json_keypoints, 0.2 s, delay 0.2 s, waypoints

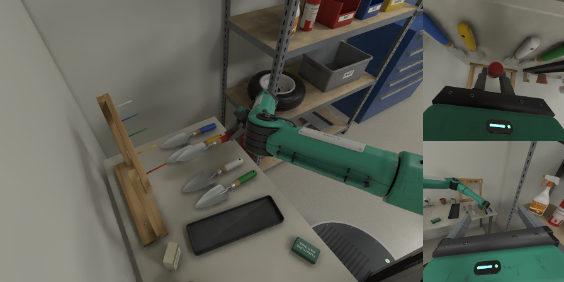R 404 -351 493, 59 80 -11, 79 -54 29, 110. L 689 262 104, 13 79 -59, -99 16 0, 29. Camera 186 746 845, 53 -40 -75, -61 -79 -1
{"right": {"points": [333.8, -447.5, 506.8, 352.8, -316.2, 474.8, 455.7, -386.3, 512.2]}, "left": {"points": [673.6, 166.9, 175.4, 665.2, 266.1, 104.2, 713.2, 258.2, 104.2]}}

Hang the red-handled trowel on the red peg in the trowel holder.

{"right": {"points": [333.8, -446.9, 506.9, 352.9, -315.6, 474.7, 455.7, -385.7, 512.3]}, "left": {"points": [656.4, 188.4, 215.2, 670.4, 286.0, 146.1, 688.6, 278.6, 142.3]}}
